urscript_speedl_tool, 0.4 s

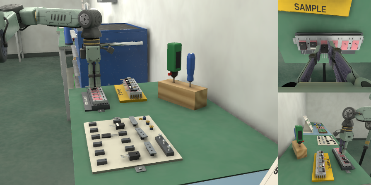R -183 297 1083, 0 100 -1, 24 -1 -97, 19. Base. Camera 1130, 0 30 95, 100 1 0

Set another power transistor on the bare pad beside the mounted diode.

speedl(in_tool([0.000, -0.002, 0.007, 0.00, 0.00, -0.02]), a=5)
rq_move(230)
set_base([0.000, 0.000, 0.000])
